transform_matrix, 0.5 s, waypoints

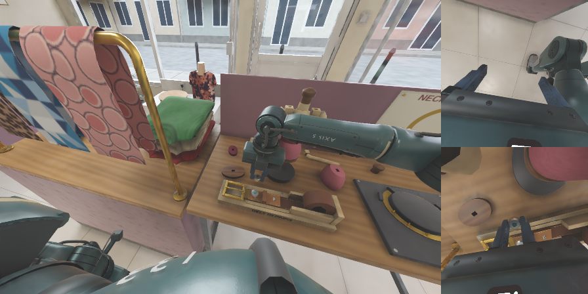R 441 -19 830, 0 -1 -100, -7 -100 1, 24. L 105 340 607, -1 0 -100, -1 -100 0, 110. Base. Camera 111 22 1222, 73 19 -65, 26 -97 0
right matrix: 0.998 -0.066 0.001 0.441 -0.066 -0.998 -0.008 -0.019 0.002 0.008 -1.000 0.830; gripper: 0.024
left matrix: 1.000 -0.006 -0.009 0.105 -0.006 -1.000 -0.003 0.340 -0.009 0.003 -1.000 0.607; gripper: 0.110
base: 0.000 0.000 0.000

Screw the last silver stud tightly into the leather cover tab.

right matrix: 0.971 0.240 -0.003 0.395 0.240 -0.971 -0.007 -0.069 -0.005 0.006 -1.000 0.849; gripper: 0.000
